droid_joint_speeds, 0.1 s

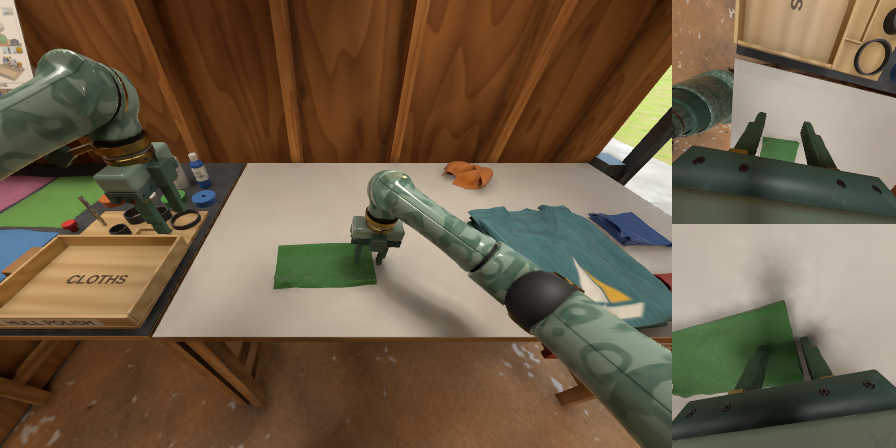R joints 67 15 -55 78 99 -123 -88, 558 -81 836, 0 11 -99, -1 -99 -11, 46. L joints 97 54 -71 98 140 -135 3, 513 310 1015, 1 0 -100, 100 0 1, 49. Torso joints 267. Base. Head 0 43. Camera 178 0 1307, 73 0 -68, 0 -100 0

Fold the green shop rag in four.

[-0.01, -0.01, 0.01, -0.01, -0.01, 0.03, -0.01, 0.61, 0.00, 0.00, 0.00, 0.00, 0.00, 0.00, 0.00, 0.55, -0.001, 0.000, 0.000, 0.00, 0.00, 0.00]
